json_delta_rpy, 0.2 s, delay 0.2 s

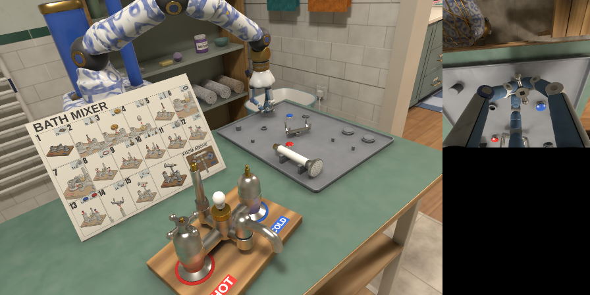R 307 490 43, 0 0 -100, 58 82 0, 15, tips 0 -6 145, 17 9 146, -19 10 146. Base. Camera 1069 -164 498, -74 43 -52, 57 81 -13

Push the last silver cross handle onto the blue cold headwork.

{"arm": {"grip": 0.00}}
